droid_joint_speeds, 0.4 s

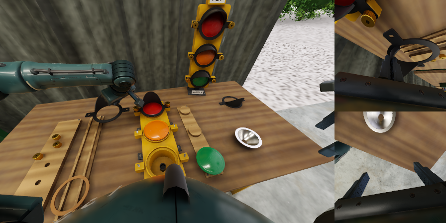R joints 133 95 -115 115 -85 107 -30, 322 -448 1023, -1 0 -100, 79 -61 -1, 110. L joints 100 41 -101 112 64 -105 122, 487 249 995, 36 50 -79, -81 58 0, 4. Torso joints 375. Base. Head 3 44. Camera 112 5 1307, 72 4 -69, 5 -100 0

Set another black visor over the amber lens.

[0.00, -0.01, 0.00, 0.00, 0.01, 0.01, 0.00, 0.00, 0.42, -0.81, -0.39, -0.14, 0.60, 0.18, 0.61, 1.00, -0.003, 0.000, 0.000, 0.000, 0.00, 0.00]
